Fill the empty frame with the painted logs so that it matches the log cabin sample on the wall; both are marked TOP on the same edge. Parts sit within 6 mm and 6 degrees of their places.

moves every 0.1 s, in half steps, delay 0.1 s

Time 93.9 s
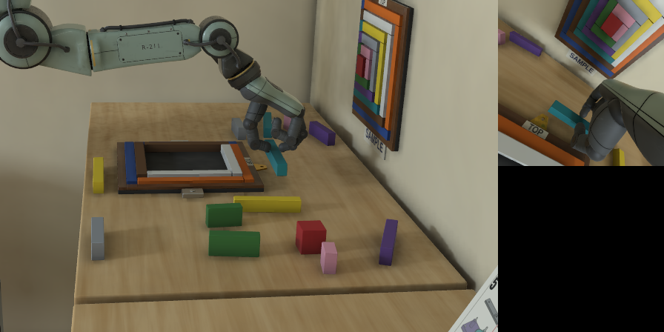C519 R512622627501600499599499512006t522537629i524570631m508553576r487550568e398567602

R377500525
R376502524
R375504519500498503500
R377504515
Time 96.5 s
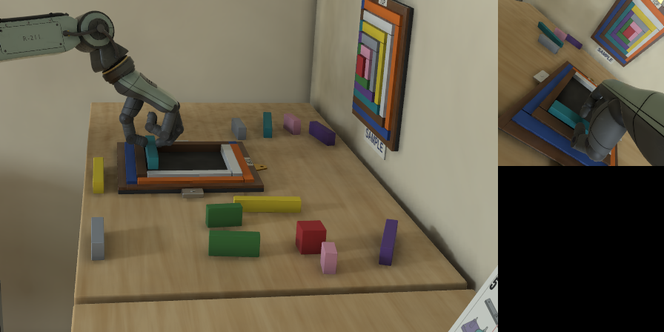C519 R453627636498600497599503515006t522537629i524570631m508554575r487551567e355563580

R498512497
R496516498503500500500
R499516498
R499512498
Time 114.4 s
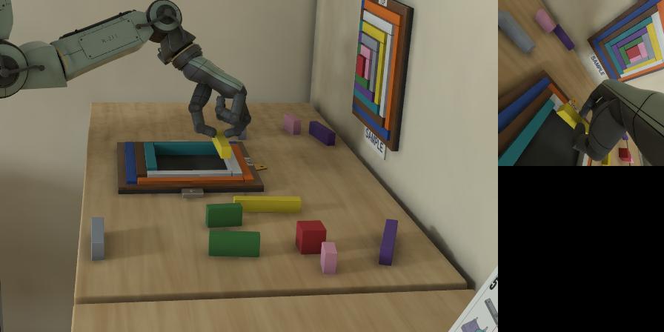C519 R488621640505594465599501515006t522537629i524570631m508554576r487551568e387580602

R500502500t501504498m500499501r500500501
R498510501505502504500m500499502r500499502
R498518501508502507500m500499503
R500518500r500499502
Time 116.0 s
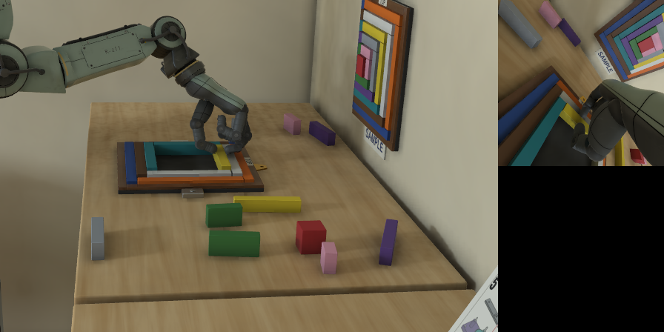C519 R488630641502595469599503514006t522537629i525570631m508553579r487550570e387580603

R500506500t500501500i500499500
Rt500499500i500501500
R500502500
R500492500t500499500
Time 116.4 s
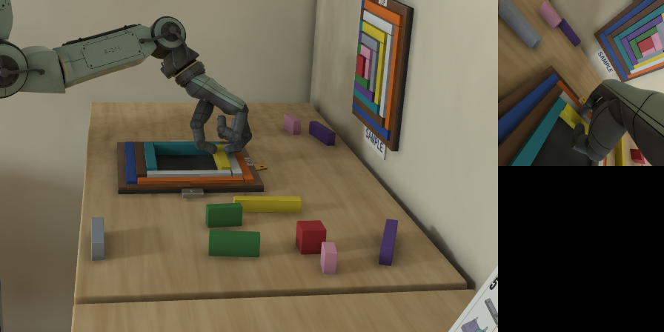C519 R488630641502595469599503514006t522536629i524570630m508553579r487550570e387580602

R500482497501502502500t500498500i500502501
R505478489503510500500t500497500i499506500m500499503r500499503
R511478477503518500500t500495500i499509500m500499506r500499506
R517482463507530500500t500495500i499509500m500500507r500499506
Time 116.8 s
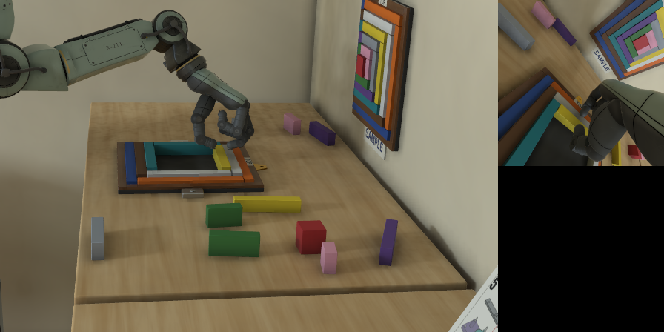C519 R489627640500595470600503509011t522533629i524574631m508552581r487549572e388580603

R523488451510540500500t500497500i499506500m500500506r500499505
R526494444512546499500t500500499m500500504r500500504
R527496438512548496500m500500503
R526496437511550495500
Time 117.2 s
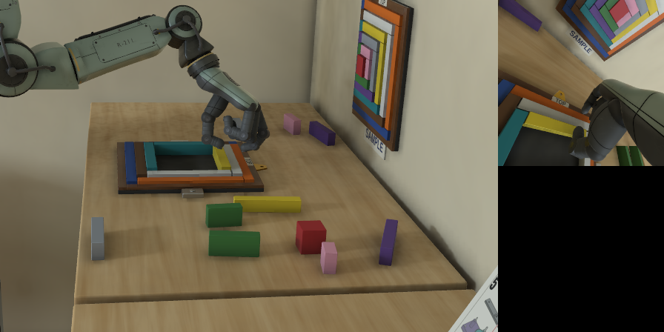C519 R494625629492598480597503478018t522530629i523582631m508552588r487549579e391580604

R526496437511550495500
R524500438510550493500
R524500438510550490500
R524498438510550490500
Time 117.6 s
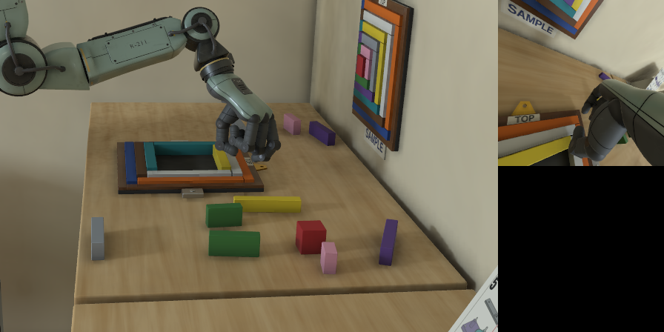C519 R499624617491599491585503447018t522530628i523582630m508552589r487549580e396579604

R524500438507550490500
R525500439505550489500
R523502441505550489500
R522504439503552488500
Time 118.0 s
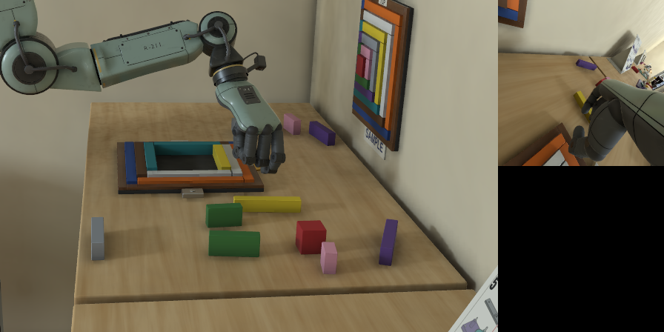C519 R504624604497600501558502419018t522530628i523582630m508552589r487549580e402578604

R521506440503550488500
R521506447501544487500
R517506455500538490500
R512508466500530493500
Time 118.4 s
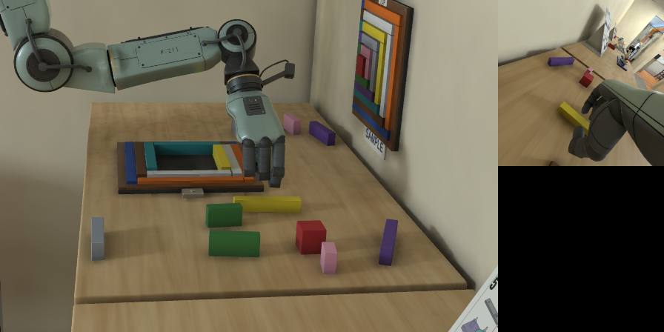C519 R510626590509600503521501402018t522530628i523582630m508552589r487549580e409577604

R509510479498520494500
R505506489
R500502497499502498500
hold
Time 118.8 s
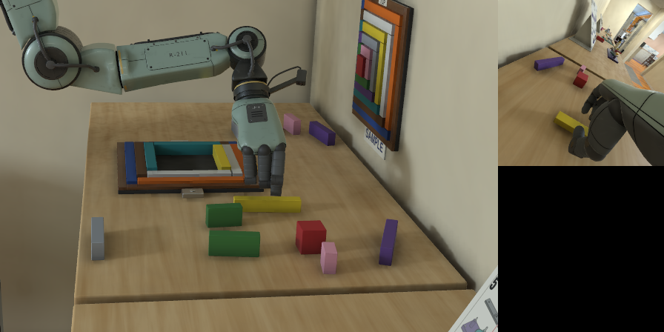C519 R512627585512599501508500400018t522530628i523582630m508552589r487549580e413576603

R500500500
R500502500t500501500i500498500
R500510500t500505500i501495500
R498518501
R498522501i501495500
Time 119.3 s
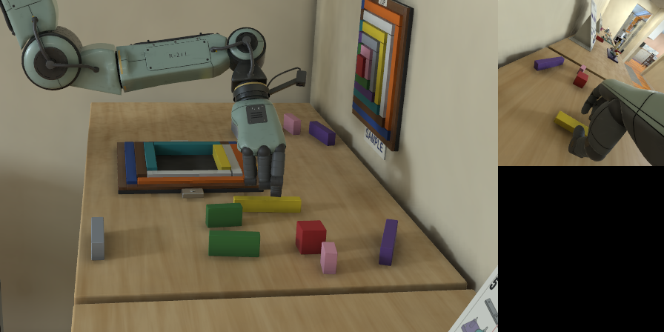C519 R512628585513599501508500400015t522532628i523580631m508552589r487549580e413576603

R500520500t500502500i500495500
R500512500i500495500
R500506500t500502500i500495500
Rt500503500i501495500
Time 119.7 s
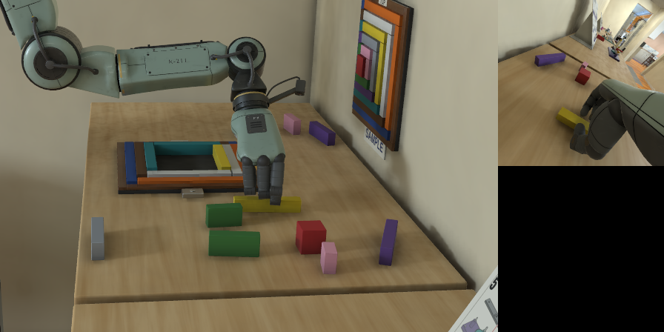C519 R512632586513599501508500400008t522536628i524573631m508552589r487549580e413576603

Rt500504500i501495500
R500500500t500499500i500499500
Rt500502499i500497498m500500499r500500499
Rt501504497i501495496m500500496r500500496
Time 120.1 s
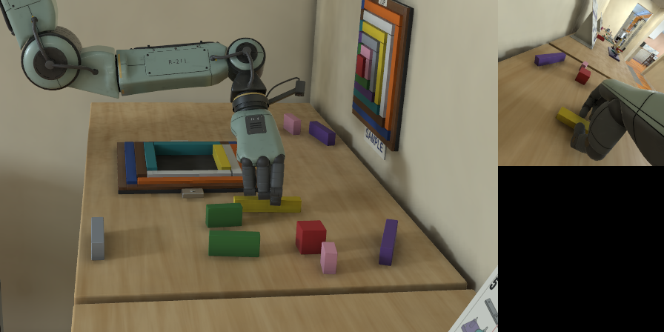C519 R512633586513599501508500400006t522537629i524570631m508552589r487549580e413576603

Rt500507497i501494496
Ri501494497m500500496r500500496
Rt500507497i501493497m500500496r500500497
Rm500500496r500500497
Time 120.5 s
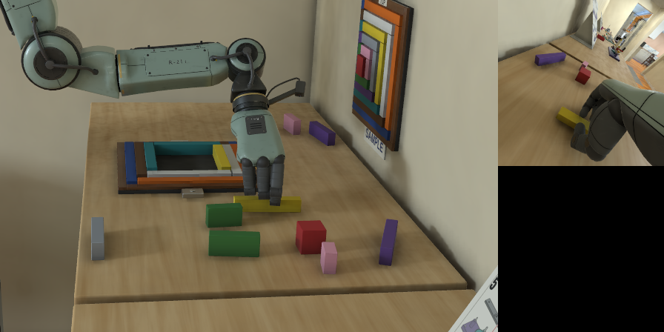C519 R512633586513599501508500400005t522537629i524570631m508553585r487549575e413576603

Rm500500496r500500497
R500492500m500500496r500501497
R498482501
R492470506m500500497r500501497
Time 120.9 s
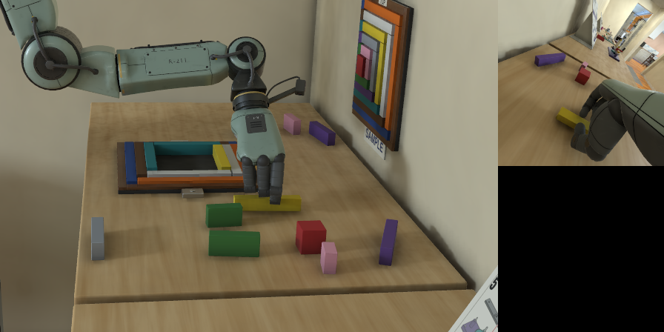C519 R512631586513599501508500400005t522537629i524570631m508553579r487550571e413576603

R483458515
R463456534502498499500t501507497m500501498r500501497
R445462553
R430476566499496498500
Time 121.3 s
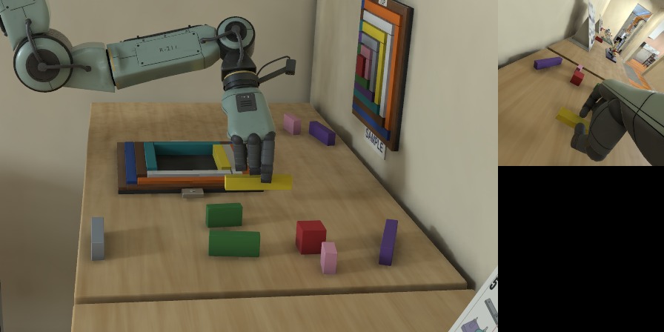C519 R506623591514599502509501400006t522537629i524570631m508553577r487551568e409577604

R423486574499496498500
R420494576502496499500
R421500575502496499500
R428504568502496499500
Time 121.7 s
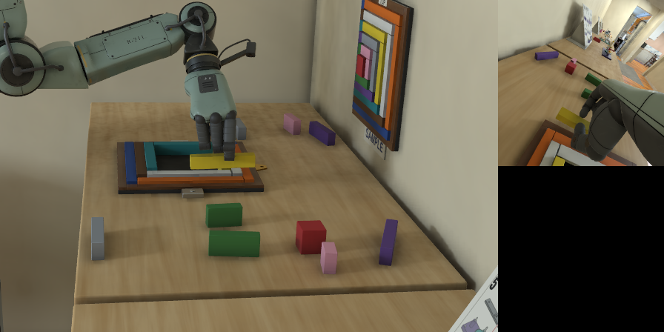C519 R489620607516599501512500401006t522537629i524570631m508554576r487551567e396580604

R438504558502496499500
R453504544
R468506531
R485506516
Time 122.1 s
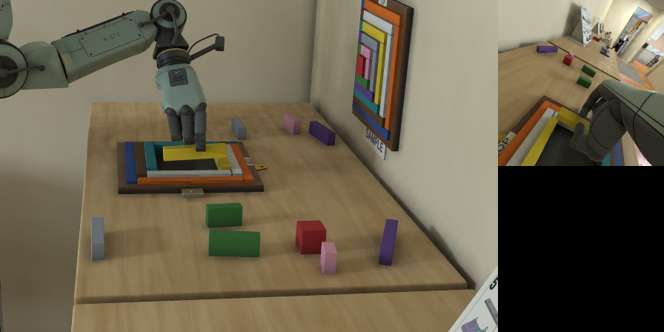C519 R477620618518598502514499401006t522537629i524570631m508554576r487551567e387580602

R496502505501498502500
hold
R500500500501500502500
R500502500
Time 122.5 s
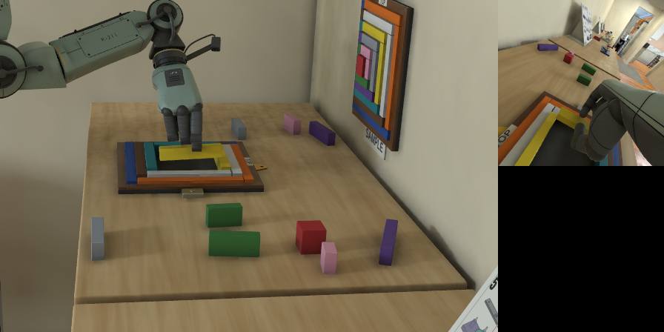C519 R475621620517599502514500401006t522537629i524570631m508554576r487551567e386580602

R497510500506498501500
R496516498508498501500
R498516497
R499512498
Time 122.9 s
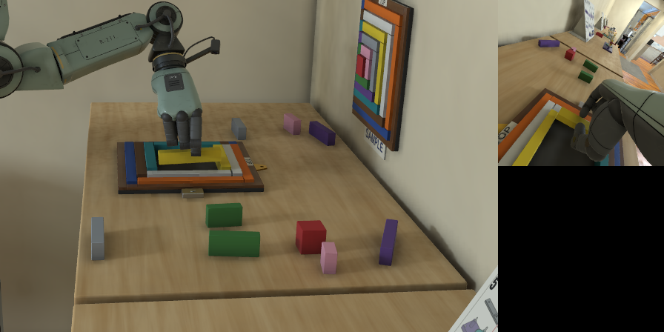C519 R475623619516599506515504401006t522537629i524570631m508554576r487551567e385581601

R497508500
R494504499
R498504497501500504500
R502508496499500508500
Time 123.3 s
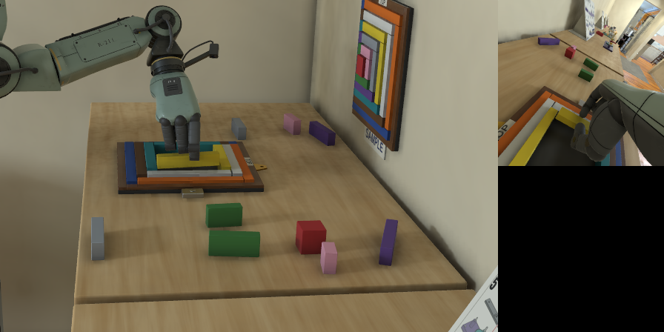C519 R474625619515599506515504401006t522537629i524570631m508554576r487551567e384581600

R503520498
R503528498500500503500
R502522499
R500512500
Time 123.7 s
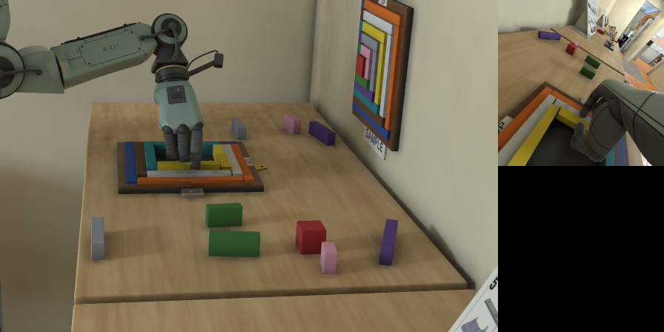C519 R475630619511599506515504401006t522537629i524570631m508554576r487551567e386581601

hold
hold
hold
R500502500t501504498i501497498
Rt501500500i500499500
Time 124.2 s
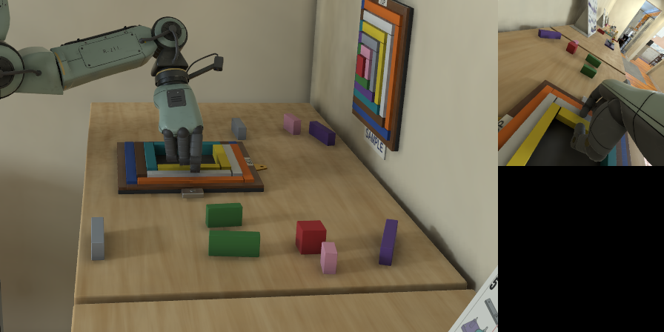C519 R475631619511599506515504401006t522537629i524570631m508554576r487551567e386581601

R500502497t500499500i500501500
R500498497
R500490500t500498500i500502500
R502480499500498500500i500502500
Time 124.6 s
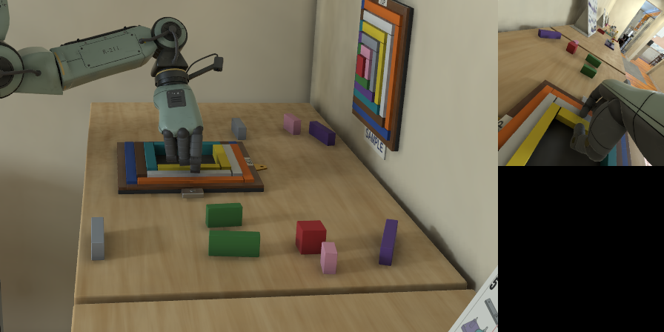C519 R475631618511599506515504401007t523536629i524571631m508554576r487551567e386581601

R515474489500494500500t500495500i499505500m500500501r500500501
R531476475498488501500t500493500i499510500m500499506r500498506
R552482457498478501500t500495500i499509500m500498509r500497508
R572488442498472501500t500499500m500499509r500497508
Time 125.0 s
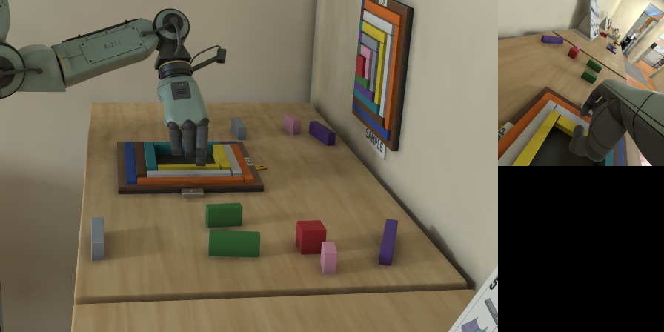C519 R478626616511599506520504402015t522531629i523576631m508553578r487550569e387580602

R583492434497468502500t500502500m499500507r500500506
R590496429497464502500r500500504
R592498425496462501500
R592498425496462501500m500500501r500500502
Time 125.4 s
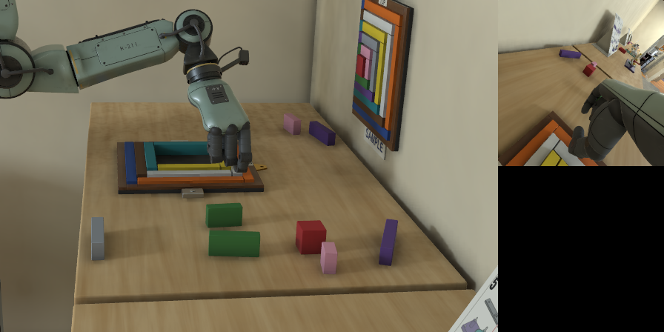C519 R496624602506600508543504410018t522530629i523582631m508552588r487548578e393580602

R592498425494464499500
R592500425496464498500
R592500425496464498500
R593498427496464498500
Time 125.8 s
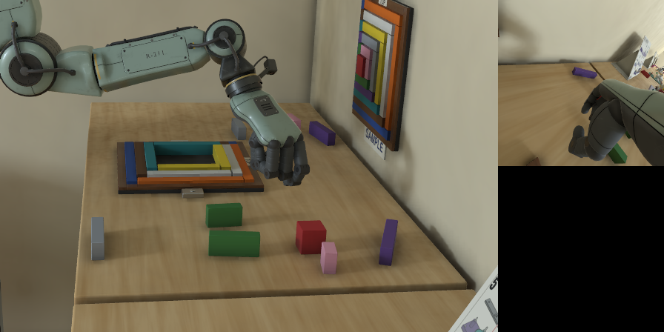C519 R516624586502600506567503426017t522531629i523582631m508552589r487548580e406578600

R593498427494462499500
R592500425494462499500
R588500428496464498500
R586500432496466498500
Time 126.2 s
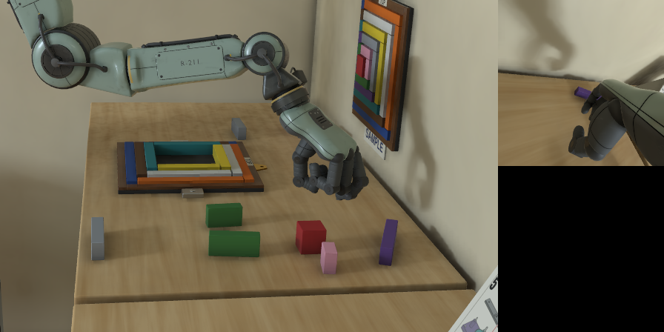C519 R537624570500600504585502448017t522531629i523582631m508552589r487548580e424571592

R578500438498470497500
R567500446496474495500
R552502457498478497500
R538504470498484497500
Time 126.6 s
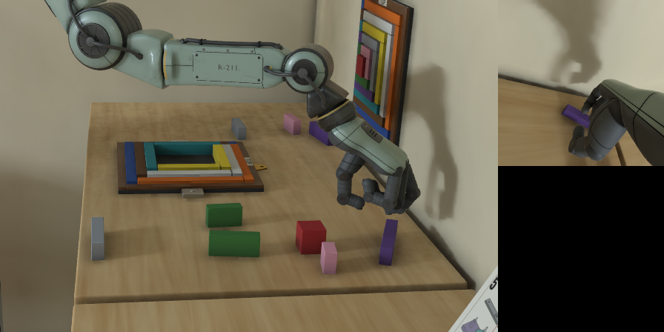C519 R554624556499600501595501469017t522531629i523582631m508552589r487548580e442560583

R523504483498492497500
hold
hold
hold
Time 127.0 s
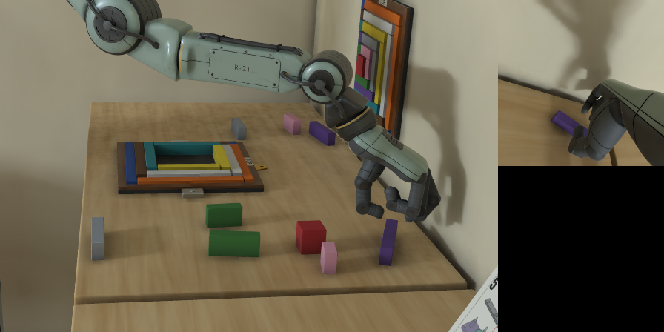C519 R560625551500600500597500477017t522531629i523582631m508552589r487548580e448554579

R500516500500500500500i500499500
R500528500t500504500i500495500
R500528500t500505500
R500522500i501495500
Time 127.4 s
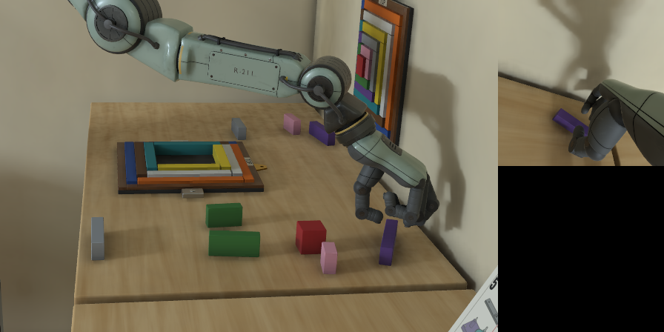C519 R560628551500600500597500477016t522531629i523581631m508552589r487548580e449553578

R498514501i501495500
R500506500t500501500i501495500
Rt500502500i501495500
Rt500503500i500495500
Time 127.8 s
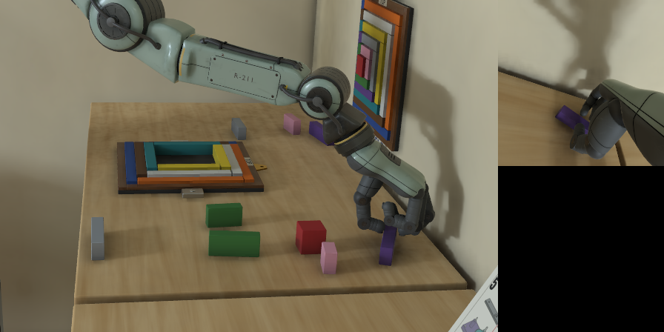C519 R560631552500600500597500477008t522536629i524574631m508552589r487548580e450552578

Rt500503500i500495500
Rt500499499i500499499
Rt500502498i500497498m500500499r500500499
Rt500503498m500500497r500500497
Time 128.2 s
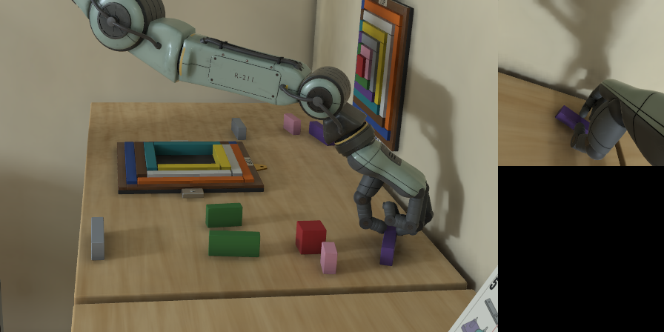C519 R560631551500600500597499477005t522537630i524571632m508552589r487548580e450552578

Ri500496498m500500496r500500496
Rt501505498i501495498m500500496
Rm500500496r500500496
Rt500506498i501494498m500500496
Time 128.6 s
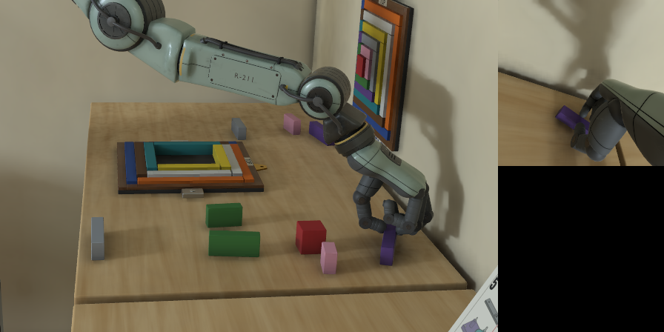C519 R560631551500600500597500477005t522537629i524570631m508552585r487548576e450552578

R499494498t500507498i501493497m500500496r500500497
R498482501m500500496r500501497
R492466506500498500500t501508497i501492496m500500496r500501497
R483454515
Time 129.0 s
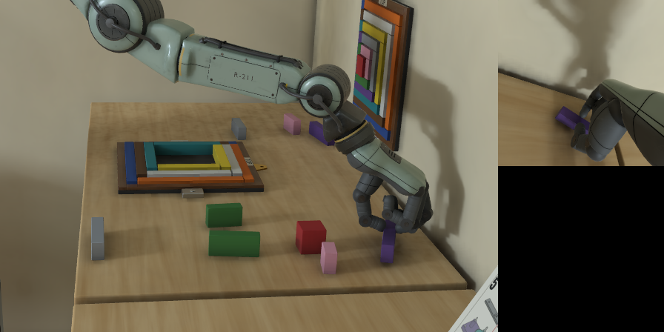C519 R560630551500600500597500477005t522537629i524570631m508552580r487549572e449553578

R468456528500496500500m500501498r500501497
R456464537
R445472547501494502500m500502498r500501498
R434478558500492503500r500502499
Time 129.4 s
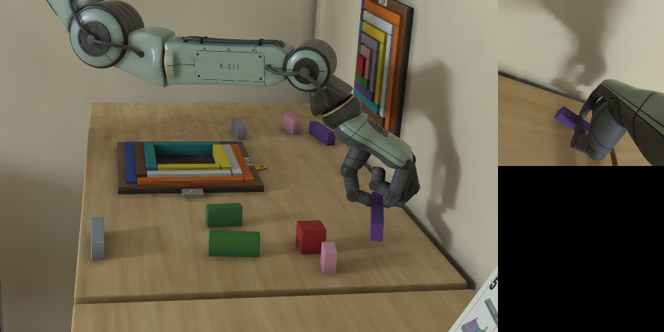C519 R553620557501600500598499479005t522537629i524570631m508553577r487550569e439561582

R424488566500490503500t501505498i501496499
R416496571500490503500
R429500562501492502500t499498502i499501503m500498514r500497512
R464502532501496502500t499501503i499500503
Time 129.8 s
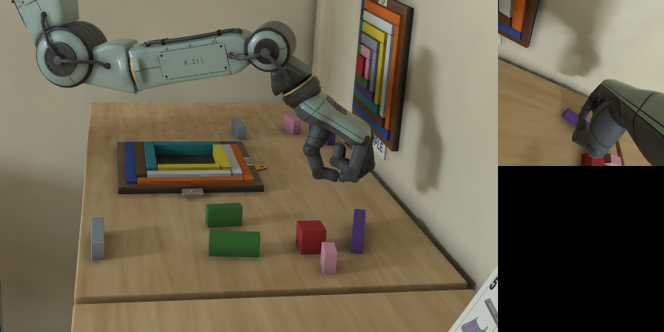C519 R537617571501600499599499485000t523545626i526562628m508554575r487552568e423572590

Rt499503502
hold
R505502496500500500500t500499500i499505500
R515506487t500495500i499509499
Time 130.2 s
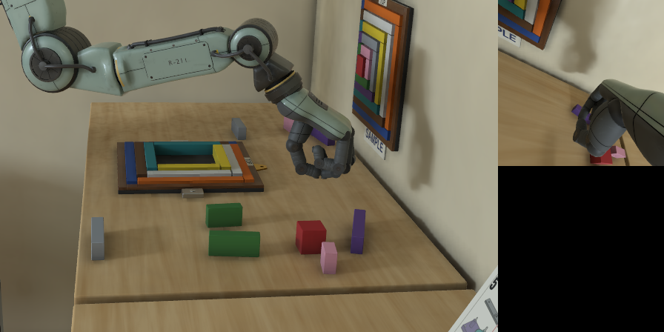C519 R532617574500600499599500487000t522547629i525563631m508552589r487549580e418574591

R528510474500502500500t500491501i499511499
R543516464t500489500i499511500
R551520458503502500500t500489500i499511500
R548522457t500492501
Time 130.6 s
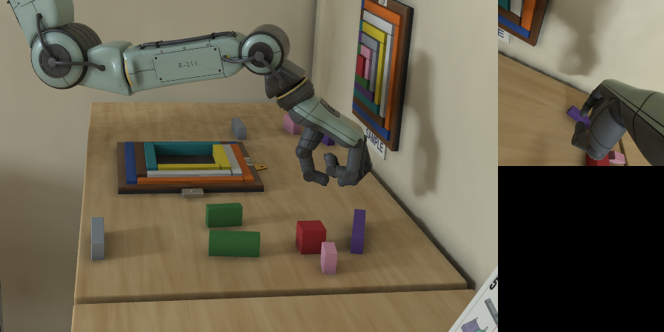C519 R538619569500600499599500486006t522539629i524574630m508552589r487549580e424571589

R542522462t500496500i499504500
R529520476
R518516484
hold
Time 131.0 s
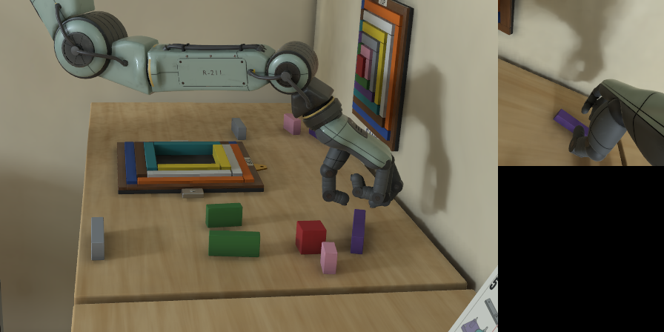C519 R547624562499600500599501486017t522531629i523582630m508552589r487549580e434565584

R502502499500502500500
hold
hold
R498512501499500498500t500502500i500497500
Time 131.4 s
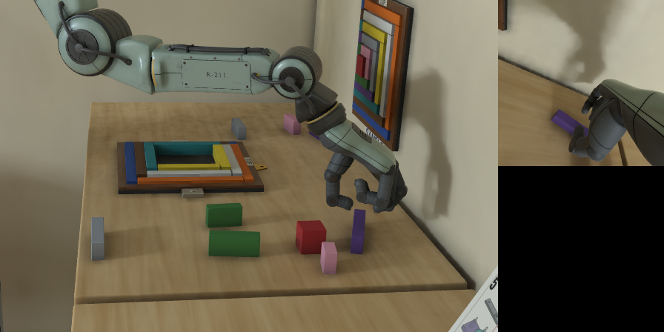C519 R548626561499600500599501485017t522531629i523582631m508552589r487549580e436564584

R500522503t500505500i501495500
R500524503i501495500
R502518499i501495500
R499514498i500495500
